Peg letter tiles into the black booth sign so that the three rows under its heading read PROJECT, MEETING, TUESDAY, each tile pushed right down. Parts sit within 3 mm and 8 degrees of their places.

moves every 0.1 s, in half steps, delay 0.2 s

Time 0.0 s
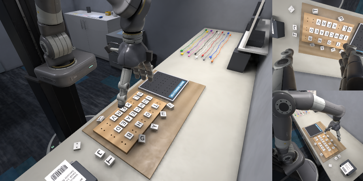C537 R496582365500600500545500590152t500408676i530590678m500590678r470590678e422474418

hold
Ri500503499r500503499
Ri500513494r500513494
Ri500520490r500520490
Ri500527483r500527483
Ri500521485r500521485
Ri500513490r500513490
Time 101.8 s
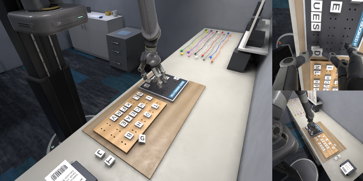C537 R518625449500600500581500441029t500472676i530595676m500524677r470596676e485463454

R508516516
R502504505
hold
hold
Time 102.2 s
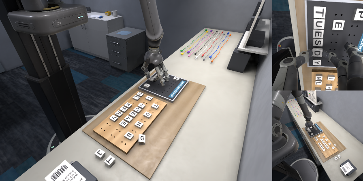C537 R522630459500600500581500441029t500472676i530594676m500524677r470596676e486469462

hold
R500504500
R499508497
R499512497
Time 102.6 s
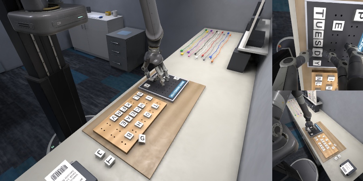C537 R522629459500600500581500441029t500472676i530594676m500524677r470596676e486468462

R501512498
R500512500
R500510500
R498510499
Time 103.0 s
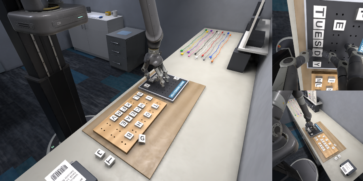C537 R522632459500600500581500441029t500472676i530594676m500524677r470596676e487470462

R498510499
R500508500
hold
hold
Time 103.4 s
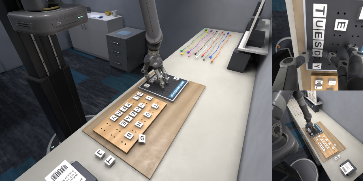C537 R522634459500600500581500441029t500472676i530594676m500524677r470596676e487472461

Rt500505499m500494499r500499500
Rt500501500m500498500
Rt500499500m500501500r500501500
Rt500497500m500502500r500501500
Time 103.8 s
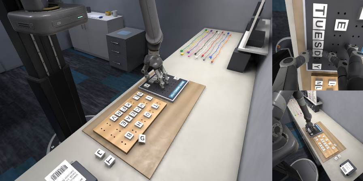C537 R522634459500600500581500441029t500472676i530594676m500525678r470595676e487473461

Rt500497500m500502500
Rt500497500
R498502499
Rt500498500m500502499
R498500499t500498500
R500490500m500501500
R499478497
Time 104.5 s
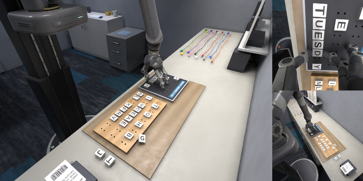C537 R522634459500600500581500441035t500470675i530594676m500528677r470596676e487473461

R492462482i500515492r500514492
R482454460i500520489m500501500r500518489
R470460425i500520488r500519488
R457472398i500515489r500516489
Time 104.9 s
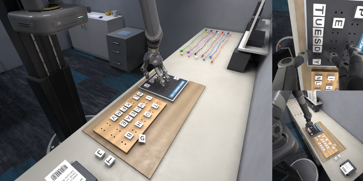C537 R521628456500600500581500441037t500468675i530602673m500529678r470603672e486468460

R450482385i500510492
R449488382i500507494r500506495
R450494385
R449498382i500502498
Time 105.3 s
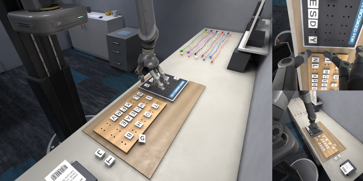C537 R512622433501600500581499441038t500468675i530621660m500529678r470623659e485459443

R449500382r500503497
R451502383i500501499r500503497
R451506383
R449512386r500503497
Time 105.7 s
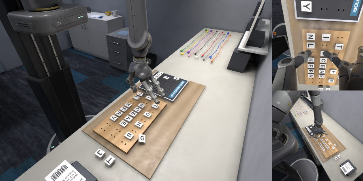C537 R501622407500600500581500442038t500468675i530624657m500529678r470622659e482456418

R452518394
R461522406r500504496
R473526435
R485524463
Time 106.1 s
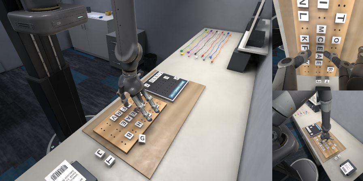C537 R490625383500600500581500441038t500468675i530624657m500529678r470622660e475458396

R495514487
R499504497
hold
hold
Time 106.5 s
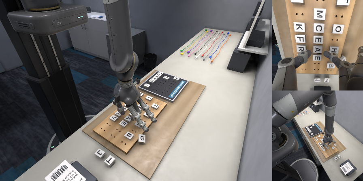C537 R487629376500600500581500441038t500468675i530624657m500529678r470622659e472463387

hold
R502504501
R504508502
R503510503
R503510503
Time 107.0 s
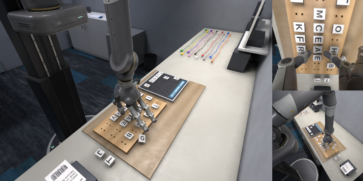C537 R487630376500600500581500441038t500468675i530624657m500529678r470622659e472463387

R502510501
R501512498
R500512500
R499510502
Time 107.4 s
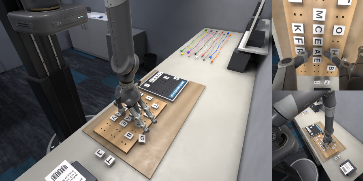C537 R488632376500600500581500441038t500468675i530624657m500529678r470622659e474466387

R499506502
hold
hold
Rt500502500m500499500r500503497
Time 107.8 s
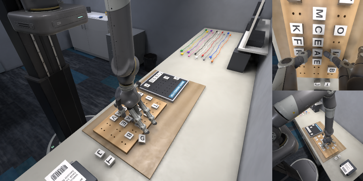C537 R488634376500600500581500441038t500468675i530624657m500529678r470622659e474468387

Rt500504500m500496500
hold
Rt500504500m500496500r500503497
Rt500504500m500496500
Rt500501500m500498500
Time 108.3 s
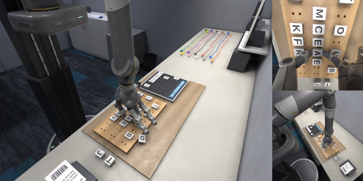C537 R488634376500600500581500441031t500472676i530624657m500526678r470621660e474468387

Rt500503499i500496504m500494498r500501499
Rt500505498i500493506m500490497r500496503
Ri500493506m500491497r500493505
R500494500t500507498i500492506m500490497r500493505
R500484500i500492506r500496503
R503468508i500492506
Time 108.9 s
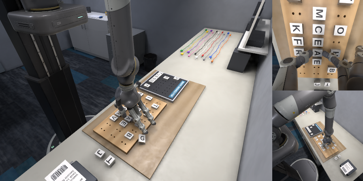C537 R488634376500600500581500441029t500472675i530619662m500525677r470613666e474468387

R508458523i500492505r500501499
R522460552i500492505
R534468585i500493504
R541478605i500493504
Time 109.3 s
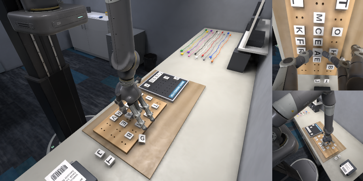C537 R489628379500600500581500441029t500473675i530609669m500525677r470608670e473462390

R543486611
R545492611
R545494611i500497501r500504497
R545498613
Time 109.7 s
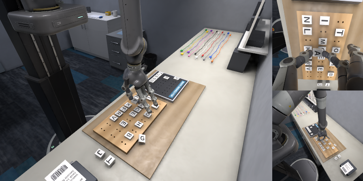C537 R497623400500600500581500441029t500473675i530601674m500525677r470603673e480457409

R545502611i500497501
R543508611i500497501
R543510611
R539516600
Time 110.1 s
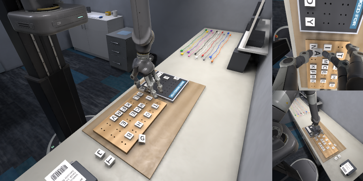C537 R507622425500600500581500441029t500473675i530597675m500525677r470602674e484457432

R535520590
R526524564
R516526539
R507518516
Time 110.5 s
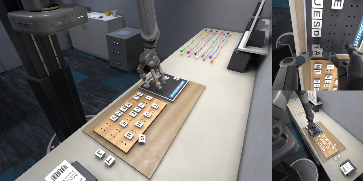C537 R516626447500600500581500441029t500473675i530595676m500525677r470601674e486463452

R503506503
R500500500
hold
hold
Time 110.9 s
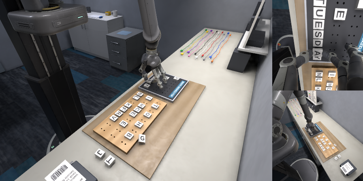C537 R518629453500600500581500441029t500473675i530595676m500525677r470601674e487467456

R498504499
R498508499
R500510500
R500510500
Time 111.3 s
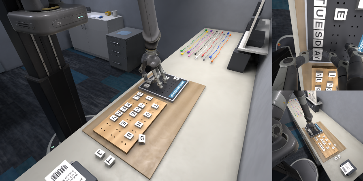C537 R518630453500600500581500441029t500473675i530595676m500525677r470601674e487467456

R501510498
R501510498
R500512500
R498512499
